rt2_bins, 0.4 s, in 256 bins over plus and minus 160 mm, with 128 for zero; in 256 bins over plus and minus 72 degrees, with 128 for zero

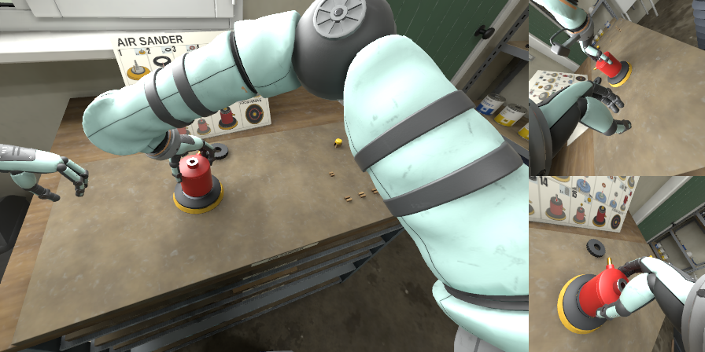R 559 -29 107, 0 0 -100, 49 -87 0, 65, tips 13 2 105, 20 80 106, 5 79 105. L 549 200 120, 0 0 -100, -17 98 0, 24, tips 13 -21 105, 20 -58 105, 6 -57 105. Base. Head -21 36. Camera 196 -30 475, 60 -29 -74, -35 -93 9

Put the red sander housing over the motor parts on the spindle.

0 128 128 125 128 128 128 76 126 103 131 129 138 127 128 141 130 128 128 128 128 128 128 181 128 128 128 128 128 128 128 128 128 128 128 128 128 128
